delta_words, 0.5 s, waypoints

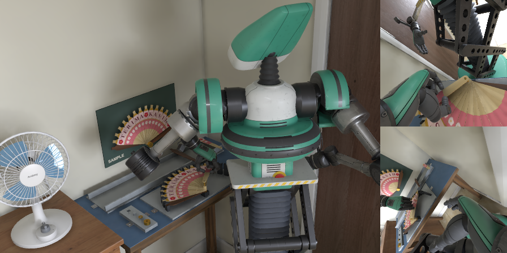R 310 907 1487, -95 23 -20, -5 52 85, 96, tips 15 -12 123, 21 106 124, 4 106 125, -13 107 122, -28 104 102. L 20 949 1560, -1 100 4, -97 -2 24, 9, tips 17 -29 106, 18 -63 108, 7 -44 69, -10 -41 61, -22 -40 55. Base. Camera 1015, -2 42 91, 100 6 0

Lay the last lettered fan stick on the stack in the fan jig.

R right 1 down 1 tipaway 0i500500500r500500500 L down 5 tipaway 0 close 3t500500500i500504499m500500500r500500500l500500500 B499500500
